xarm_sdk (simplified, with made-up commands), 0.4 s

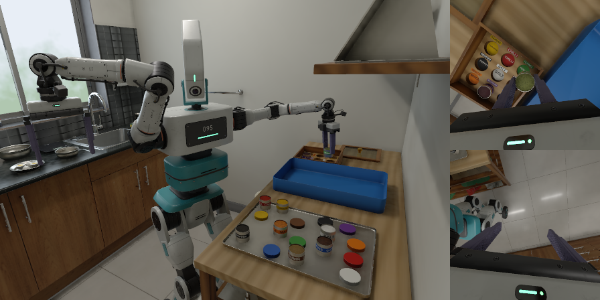R 138 -506 359, 0 0 -100, 0 -100 0, 128. L 272 717 120, 5 10 -99, 92 -39 1, 49. Base. Camera 1034 -586 614, -76 57 -32, 61 79 -3
right.set_servo_cartesian([138.5, -506.4, 359.1, -180.0, 0.0, 0.0])
right.set_gripper_position(850)
left.set_servo_cartesian([272.2, 717.2, 120.1, 179.4, -6.6, 67.3])
left.set_gripper_position(324)
base.move(0.0, 0.0, 0.0)

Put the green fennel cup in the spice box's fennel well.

right.set_servo_cartesian([138.5, -506.7, 359.0, -180.0, 0.0, 0.0])
left.set_servo_cartesian([270.4, 729.7, 117.1, 179.6, -7.1, 67.3])
left.set_gripper_position(285)
